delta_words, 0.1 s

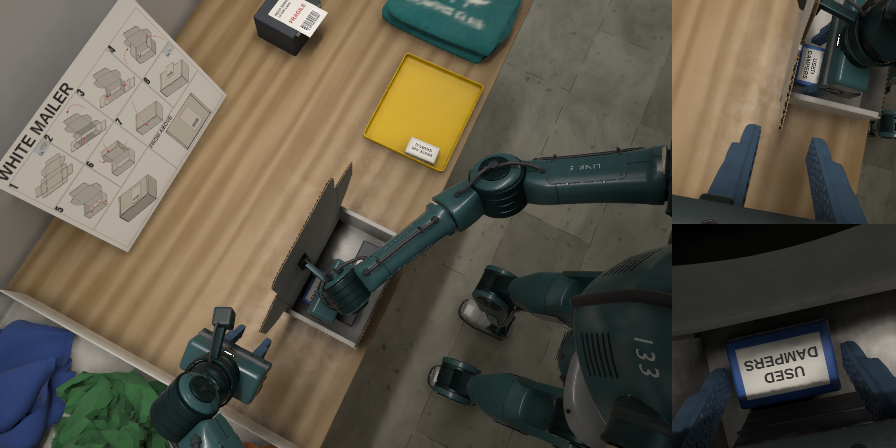R -35 993 119, -23 96 12, 45 -1 89, 83. L -138 783 17, 19 90 38, 89 0 -45, 36. Base. Camera 1824, -1 97 25, 100 1 0

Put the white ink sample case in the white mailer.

R right 1 up 6 open 6 B500500500
